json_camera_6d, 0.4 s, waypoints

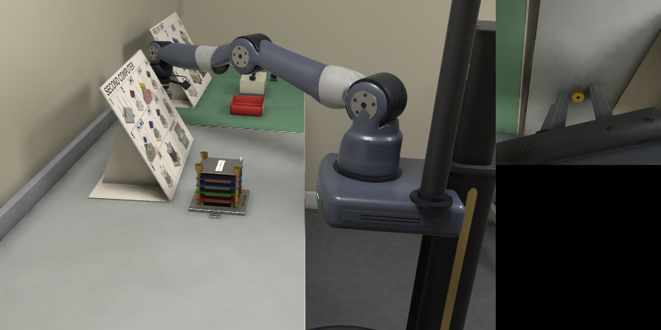R -289 -121 1804, -16 94 31, 51 34 -79, 36. Base. Camera 605, 4 -92 -38
{"arm": {"position": [-0.289, -0.121, 1.804], "rotation": [0.848, -0.029, 0.530, 0.506, 0.344, -0.791], "gripper": 0.036}, "base": [0.000, 0.000, 0.000]}

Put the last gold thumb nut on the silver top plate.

{"arm": {"position": [-0.289, -0.122, 1.804], "rotation": [0.851, -0.027, 0.525, 0.501, 0.343, -0.794], "gripper": 0.012}, "base": [0.000, -0.001, 0.000]}
